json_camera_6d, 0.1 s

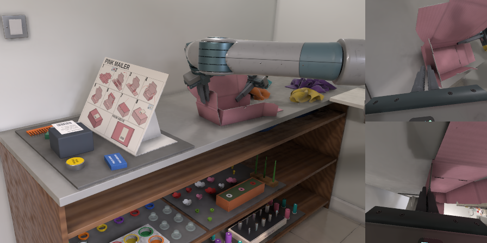R 267 -112 1710, -69 67 -26, 56 26 -79, 2. L 95 -95 1474, 18 64 75, 83 -50 23, 9. Base. Camera 1381, 2 -94 -35
{"right": {"position": [0.267, -0.112, 1.710], "rotation": [0.460, 0.691, 0.557, 0.557, 0.264, -0.787], "gripper": 0.002}, "left": {"position": [0.095, -0.095, 1.474], "rotation": [-0.524, -0.579, 0.625, 0.832, -0.503, 0.232], "gripper": 0.009}, "base": [0.000, 0.000, 0.000]}

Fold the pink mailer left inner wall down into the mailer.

{"right": {"position": [0.267, -0.104, 1.711], "rotation": [0.456, 0.691, 0.561, 0.565, 0.261, -0.782], "gripper": 0.000}, "left": {"position": [0.109, -0.095, 1.503], "rotation": [-0.544, -0.433, 0.718, 0.792, -0.548, 0.269], "gripper": 0.020}, "base": [0.000, 0.000, 0.000]}
